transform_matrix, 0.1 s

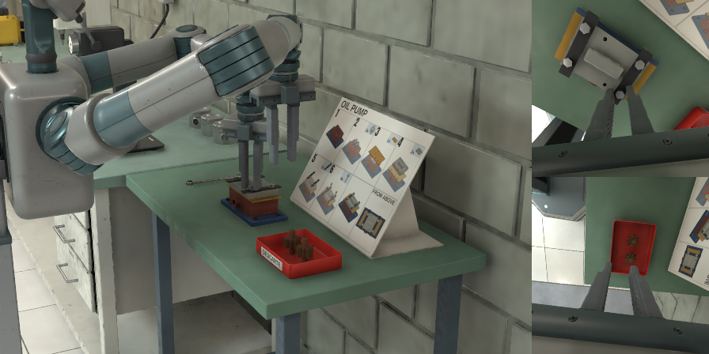R 480 -302 244, 0 0 -100, 100 0 0, 30. L 523 -32 94, 0 0 -100, 68 -73 0, 21. Camera -249 -1834 756, 39 87 -31, 91 -41 0
right matrix: -0.001 1.000 0.004 0.480 1.000 0.001 -0.001 -0.302 -0.001 0.004 -1.000 0.244; gripper: 0.030
left matrix: 0.731 0.683 -0.003 0.523 0.683 -0.731 0.001 -0.032 -0.002 -0.003 -1.000 0.094; gripper: 0.021

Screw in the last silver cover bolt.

right matrix: -0.001 1.000 0.004 0.480 1.000 0.001 -0.003 -0.302 -0.003 0.004 -1.000 0.243
left matrix: 0.499 0.866 0.004 0.524 0.866 -0.499 -0.002 -0.031 0.000 0.004 -1.000 0.094
